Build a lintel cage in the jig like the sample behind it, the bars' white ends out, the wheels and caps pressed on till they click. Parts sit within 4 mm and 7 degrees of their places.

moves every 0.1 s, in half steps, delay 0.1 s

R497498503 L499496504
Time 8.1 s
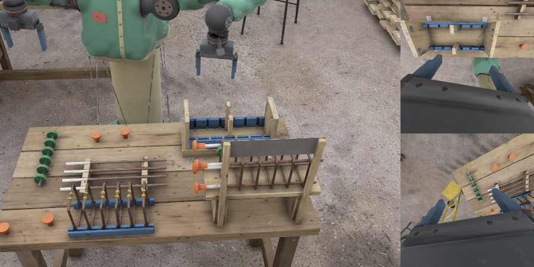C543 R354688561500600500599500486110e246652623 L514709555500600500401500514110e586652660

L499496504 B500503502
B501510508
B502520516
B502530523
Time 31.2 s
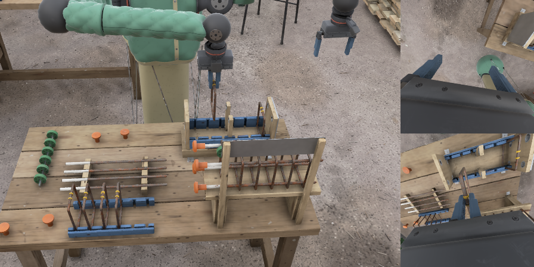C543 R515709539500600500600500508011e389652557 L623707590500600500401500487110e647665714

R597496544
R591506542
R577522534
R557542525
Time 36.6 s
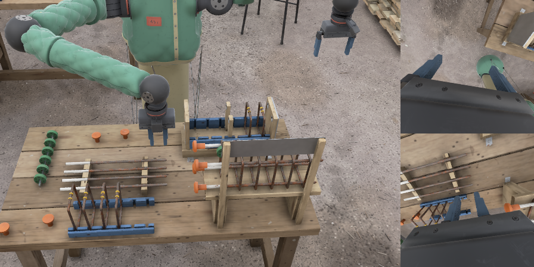C543 R465737495500600500600500508032e355670558 L623707590500600500401500487110e647665714

R425508425
R425510425e498522496
R429510427e506518494
R435512429e512520492
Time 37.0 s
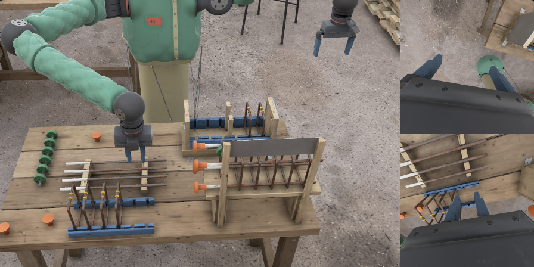C543 R449740478500600500600500508032e350675559 L623707590500600500401500487110e647665714

R445518433
R457524439
R471528447
R485524460
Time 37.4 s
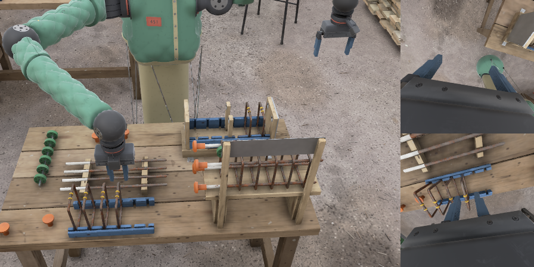C543 R438745464500600500600500508032e351679557 L623707590500600500401500487110e647666714

R494518476
R496510488
R496502494
hold
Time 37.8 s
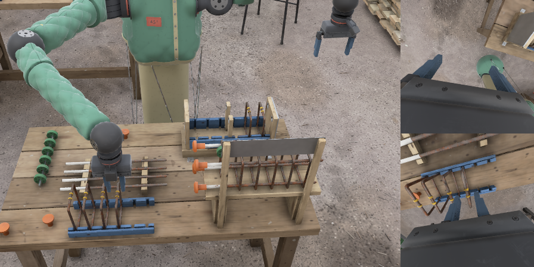C543 R437749458500600500600500508032e355682556 L623707590500600500401500487110e647666715

R498498502
hold
hold
hold
R498508502500500502500
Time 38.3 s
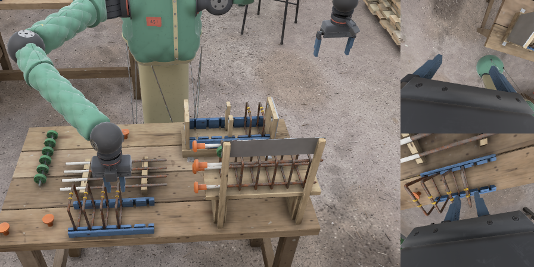C543 R437749458500600500600500508032e355682556 L623707590500600500401500487110e647666714

R496520502
R496530504500500504500
R496534504500500504500
R500528504500500504500
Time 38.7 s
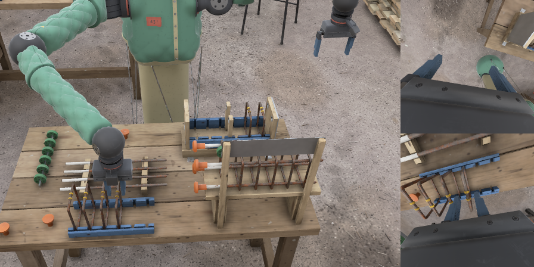C543 R437755458498600500600502508032e356684555 L623707590500600500401500487110e647666714

R498518502
R498508502
hold
hold
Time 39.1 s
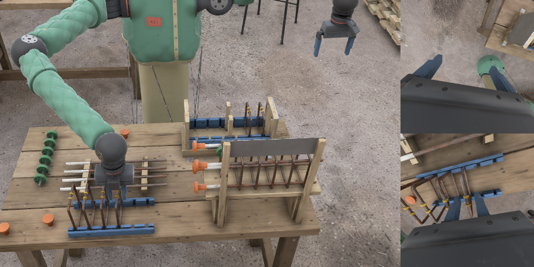C543 R437759458496600500600504508032e357686555 L623707590500600500401500487110e647666715

R498496502500500500468
R498498502
hold
hold
hold
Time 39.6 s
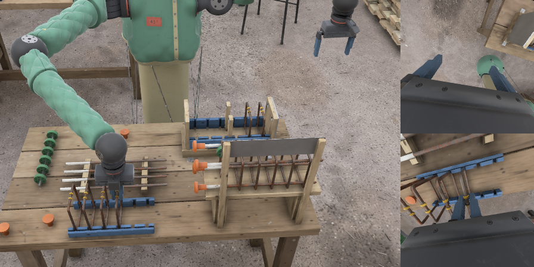C543 R437759458496600500600504508011e357686555 L623707590500600500401500487110e647666715

hold
R498494502
R498480502
R498464502
R500444506e518476498
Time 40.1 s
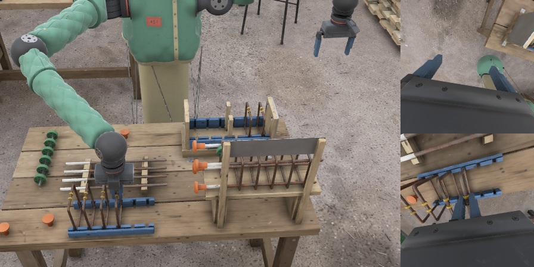C543 R437757458496600500600504508011e357686555 L623707590500600500401500487110e647666715

R504430516
R515424532
R523432550
R531438563
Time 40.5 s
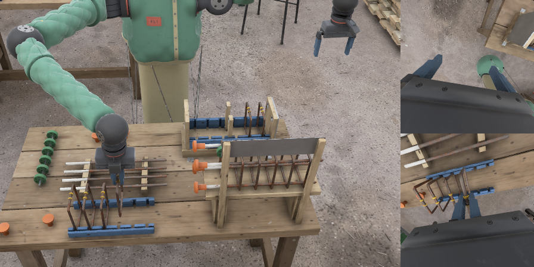C543 R440743463496600500600504508011e355678556 L623707590500600500401500487110e647666715

R537444575500500498500
R542448581
R544448585
R544450587502500498500e504472506
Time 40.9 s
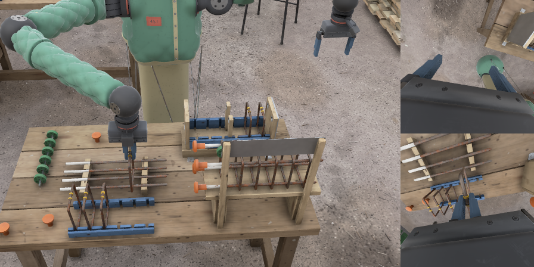C543 R448731479497600499600503508011e351671559 L623707590500600500401500487110e647665715

R544450587e506472506
R544450587500500498500e508472506
R546452587
R548452587502500498500
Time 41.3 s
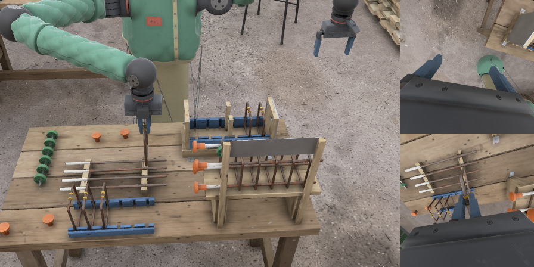C543 R459721498498600499600502508011e349663562 L623707590500600500401500487110e647665714

R552456585
R558462579500500498500
R565466575500500498500e546474493
R575474571e560476489
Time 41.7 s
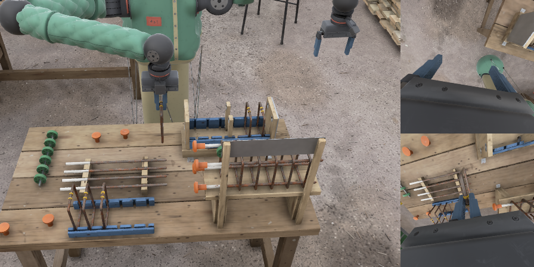C543 R471713516499600500600501508011e352658563 L623707590500600500401500487110e647665714

R579480564e568484485
R585486558e576490483
R589490552500500498500e584492482
R591494550e590494482
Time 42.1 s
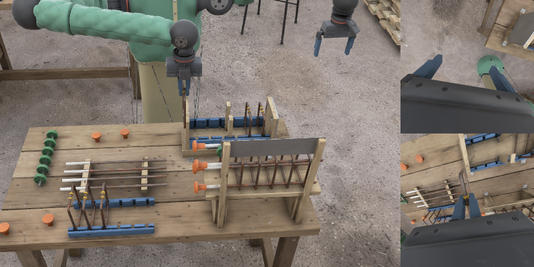C543 R490709529499600500600501508011e365652561 L623707590500600500401500487110e647665714

R591494548e594494486
R595496550e600496488
R593498550e600500490
R593498548e600500494
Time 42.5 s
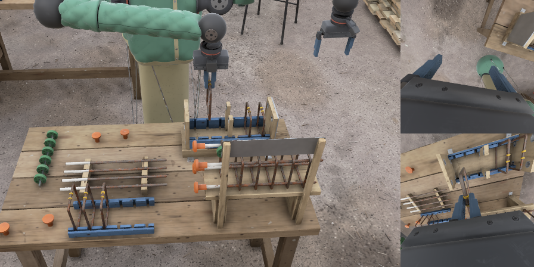C543 R511709540499600500600501508011e383649559 L623708590500600500401500487110e647665714

R589502544e600504496
R575516541e588512496
R559534533e574524493
R536554521e554534489
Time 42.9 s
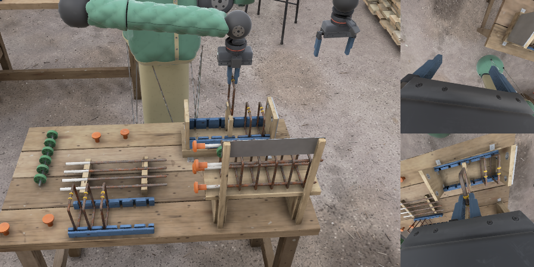C543 R530712549499600500600501508011e402648558 L623708590500600500401500487110e647665714

R520566512e540540487
R508570508e528542487
R502566506e522542488
R498546504e518534490
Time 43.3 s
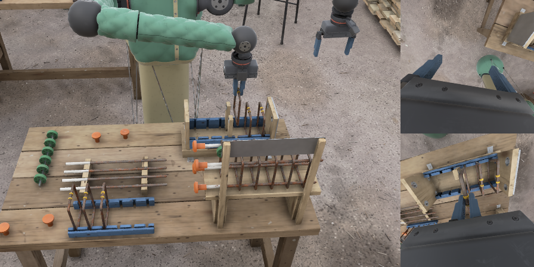C543 R535728551500600500600500508011e409655556 L623708590500600500401500487110e647665714

R498528502e516526492
R498512502e514518496
R496504502e514512498
hold
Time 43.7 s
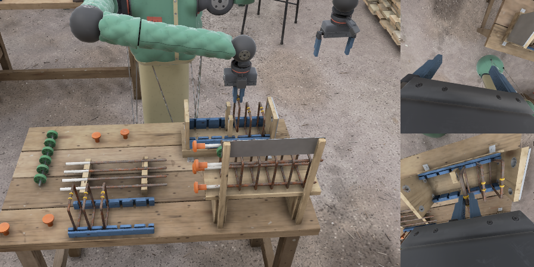C543 R535734551500600500600500508011e409659555 L623708590500600500401500487110e647665714

hold
R498496502
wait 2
R496502502
R496512502
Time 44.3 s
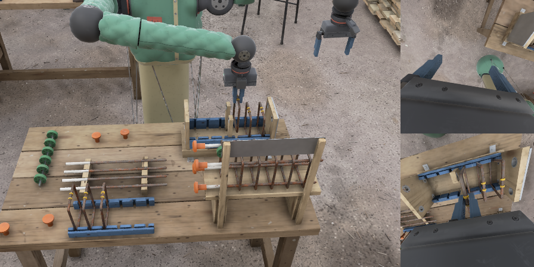C543 R535735551500600500600500508011e409659555 L623707590500600500401500487110e647665714

R496524502
R496534502500502498500
R496542502
R496540504
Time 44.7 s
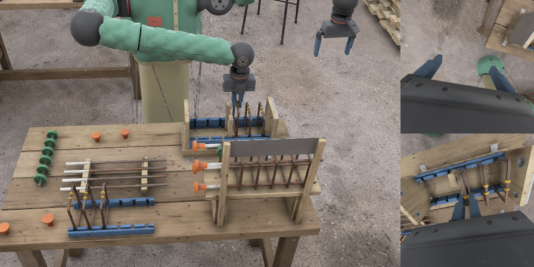C543 R534741551500600500600500507011e409662554 L623707590500600500401500487110e647665714

R498532504
R498520502
R498508502
R498500502
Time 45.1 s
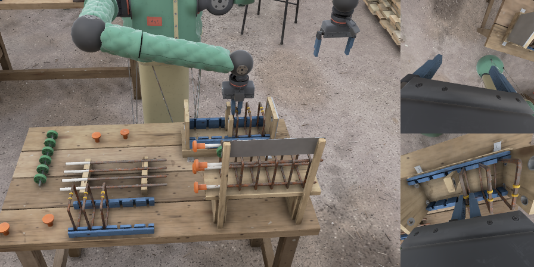C543 R534748551500600500600500507011e410666553 L623707590500600500401500487110e647665714

hold
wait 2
R498498502500500500516
hold
hold
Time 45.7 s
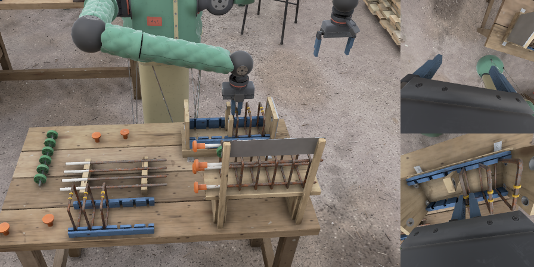C543 R535749551500600500600500507011e410667553 L623707590500600500401500487110e647665714

hold
R496488502
R496474502
R490458496e502486504
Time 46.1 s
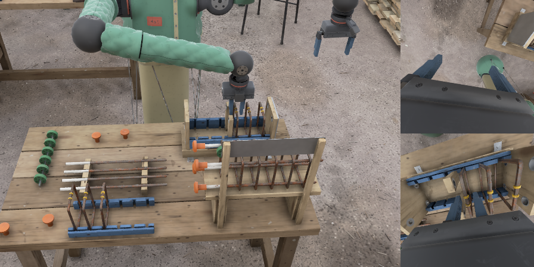C543 R535748551500600500600500507027e410666553 L623707590500600500401500487110e647665714

R478446486e488476506
R459446475e470484503
R441458463e454496499
R427474451e444504497
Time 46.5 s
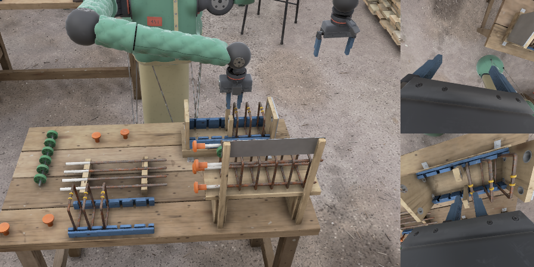C543 R530738548500600500600500507027e404661554 L623707590500600500401500487110e647665714

R419486446e440510497
R415492444e440514497
R415494444e440514499
R413496442e440514501
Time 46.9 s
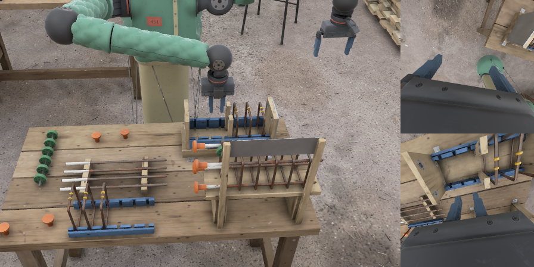C543 R513735536501600500600499507027e388661554 L623707590500600500401500487110e647665714

R413498442
R413500440500500500505
R415500440
R415502436e454518505
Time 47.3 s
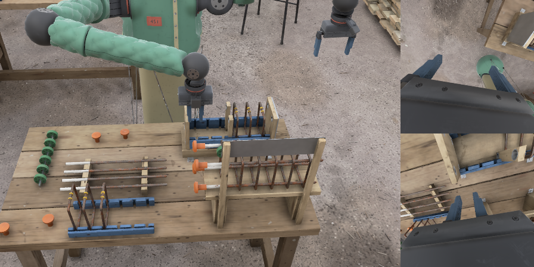C543 R495735523501600500600499507027e372663555 L623707590500600500401500487110e647665714

R415502436e458514507
R417502438e462520505
R419504438e464522505
R419506434e472520503
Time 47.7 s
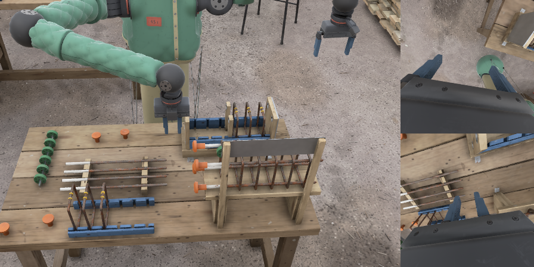C543 R476736509501600500600499507032e359666558 L623707590500600500401500487110e647665714

R417508432
R419508434
R417508434498498500500
R421506436
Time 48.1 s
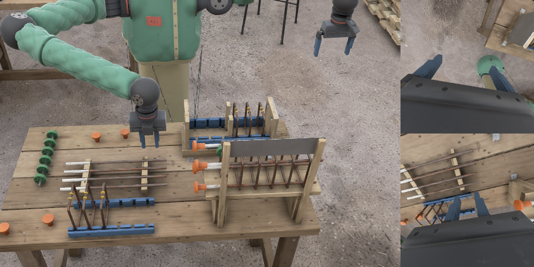C543 R458738493501600500600499507032e350670560 L623707590500600500401500487110e647665714

R421506436e494516498
R421506434
R421508432
R429514435
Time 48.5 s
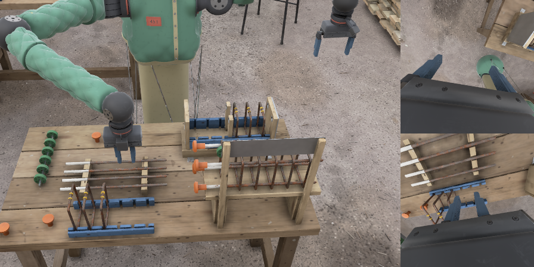C543 R441740478501600500600499508032e344673561 L623707590500600500401500487110e647665714

R439520435500500502500
R455524443
R473526451
R483524462
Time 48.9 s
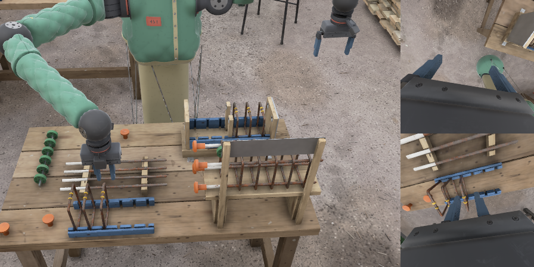C543 R428745464500600501600500508032e345678560 L623707590500600500401500487110e647665714

R492516478
R496508488
R498504496
R498500500e520502494
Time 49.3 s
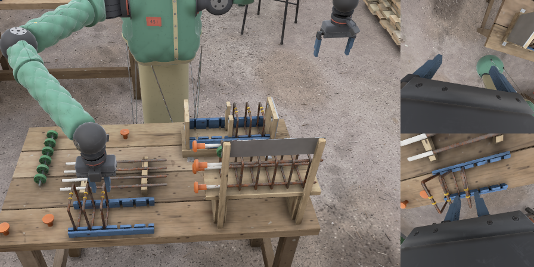C543 R426749457500600500600500508032e348681558 L623707590500600500401500487110e647666715

hold
hold
hold
hold
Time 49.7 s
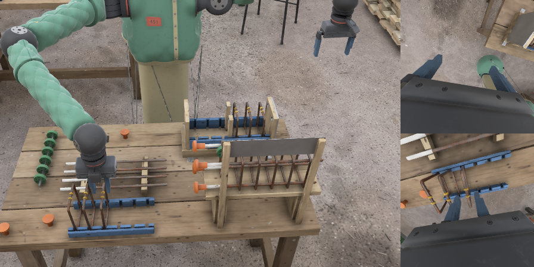C543 R426750457500600500600500508032e349680558 L623707590500600500401500487110e647666714

R498508502
R496520502500500502500
R496528502498500504500
R498532502498500504500
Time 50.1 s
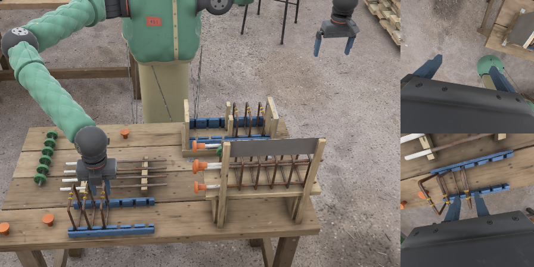C543 R426753457499600500600501508032e349682558 L623707590500600500401500487110e647666714

R498526504500500504500
R496518504
R496508502
hold
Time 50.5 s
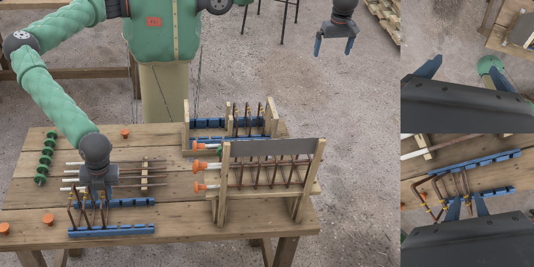C543 R426759457496600500600504508032e350684557 L623707590500600500401500487110e647666714

R498498502
R498498502500500500468
hold
hold
hold
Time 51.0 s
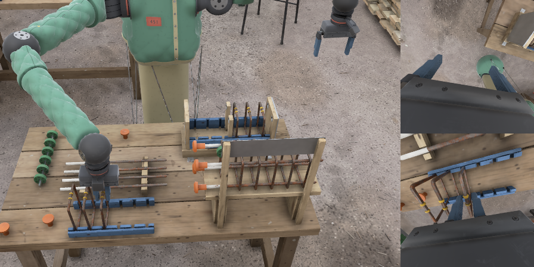C543 R426759457496600500600504508011e350684557 L623707590500600500401500487110e647666715

R498494502
R498482502
R498464502
R500444506
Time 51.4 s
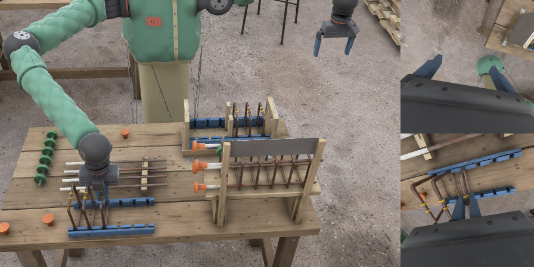C543 R426758457496600500600504508011e350684557 L623707590500600500401500487110e647666715

R504432514
R517430530
R527432543e508468504
R539438559e506470504
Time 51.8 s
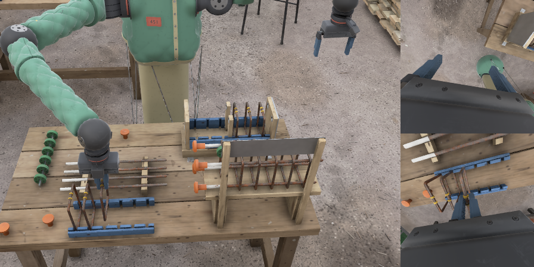C543 R428745460496600500600504508011e349678559 L623707590500600500401500487110e647666715

R547446569500500498500e504474504
R552452577e504476504
R552454579e506476504
R552454581e510478502
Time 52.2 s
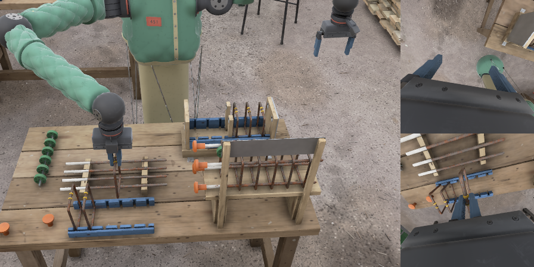C543 R438734474497600499600503508011e346670561 L623707590500600500401500487110e647666715

R552454579502502498500e512478502
R554456579e518478500
R556454581500500498500e518478500
R554456579e520478500
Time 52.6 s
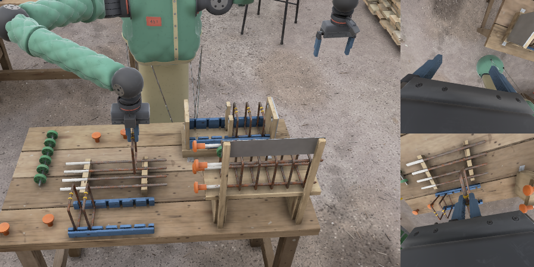C543 R450724492498600500600502507011e346663564 L623707590500600500401500487110e647665714

R554456581502500498500e524478498
R558458579502500496500e530478495
R562462577e538478493
R565466573e546478491
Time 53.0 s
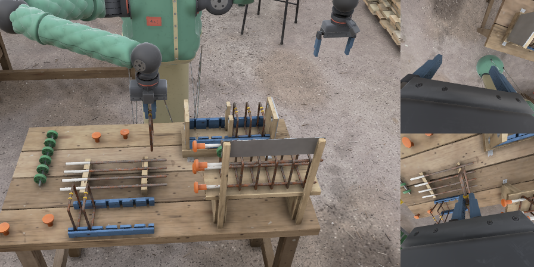C543 R463716509499600500600501508011e348657565 L623707590500600500401500487110e647665714

R569472569e554482487
R575480567e562484485
R579484562e570486485
R583488558e576490483
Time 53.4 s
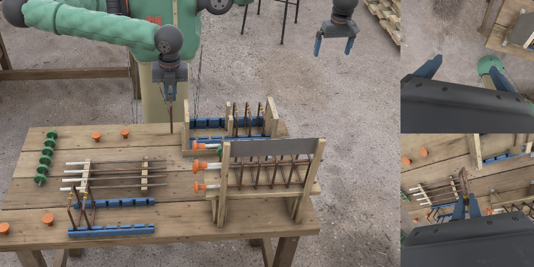C543 R479710524500600500600500507011e358651563 L623707590500600500401500487110e647665714

R587492558e584492482
R587494556e586492484
R587496556e590494486
R587498554e592496488
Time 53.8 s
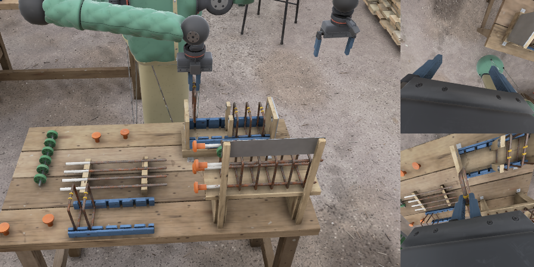C543 R498709536500600500600500507011e374647561 L623708590500600500401500487110e647665714

R585504552e592500490
R571518545e578508490
R553536533e564520489
R530554521e548532485
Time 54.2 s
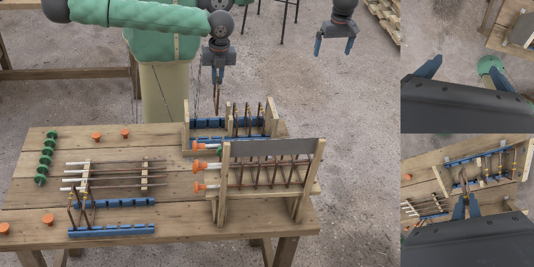C543 R517711547499600500600501507011e391646560 L623708590500600500401500487110e647665714

R516566514e534538483
R506570508e526540483
R502564504e522538486
R500548502
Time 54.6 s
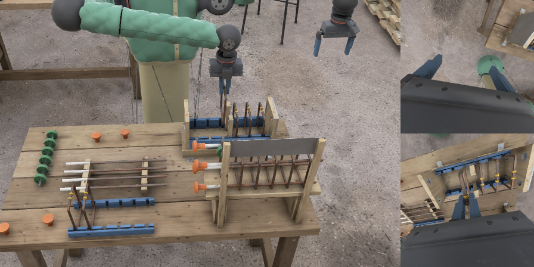C543 R522726550500600500600500508011e396652557 L623707590500600500401500487110e647665714

R498530504
R496512504
R496502502
hold
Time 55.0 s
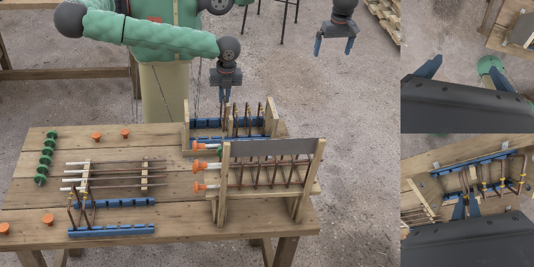C543 R522734550500600500600500508011e397655556 L623707590500600500401500487110e647665714

hold
hold
R498504500500500498500
R498514500498500498500
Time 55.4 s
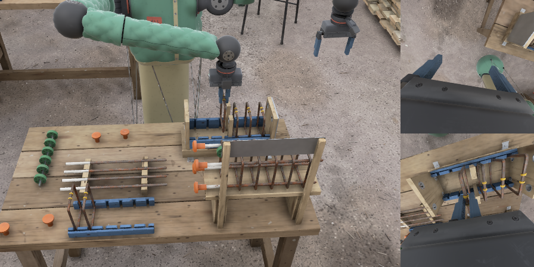C543 R522734550500600500600500508011e397656555 L623707590500600500401500487110e647665714

R496526500
R496534502
R496540502500500498500
R498540502
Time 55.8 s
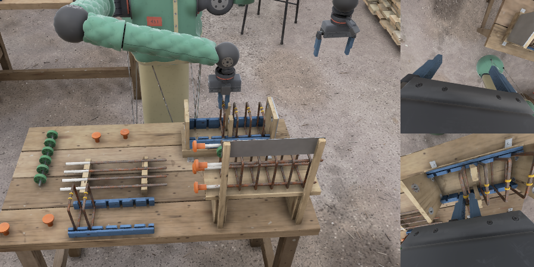C543 R522742550501600499600499508011e397659554 L623707590500600500401500487110e647665714

R498530502
R498520502e518514496
R498510502
hold
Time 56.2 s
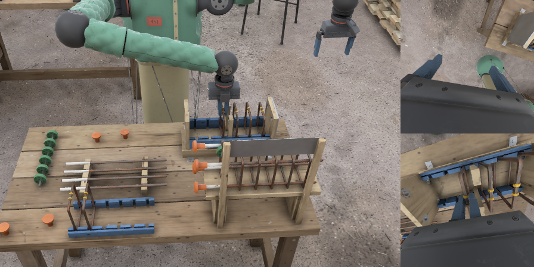C543 R522749550501600499600499508011e398663553 L623707590500600500401500487110e647665714

hold
R496496502
hold
R498496502
R498496502500500500516
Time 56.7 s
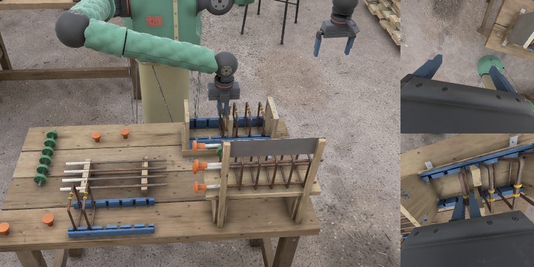C543 R522749550501600499600499508011e398663553 L623707590500600500401500487110e647665714

hold
hold
R498496502
R498496502
R498482502
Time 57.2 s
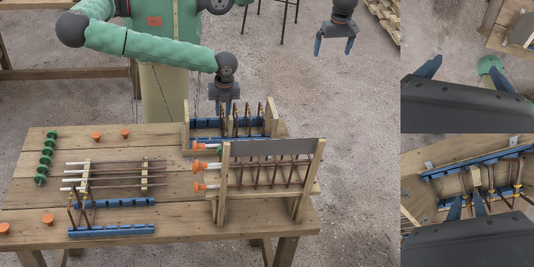C543 R522749550501600499600499508027e398663553 L623707590500600500401500487110e647665714

R496466500
R486450492
R472444481
R455452465
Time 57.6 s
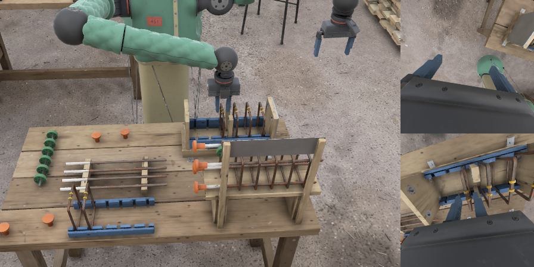C543 R521743549501600499600499508027e396660554 L623707590500600500401500487110e647665714

R441466449e458496503
R431480439
R425488435
R421494434
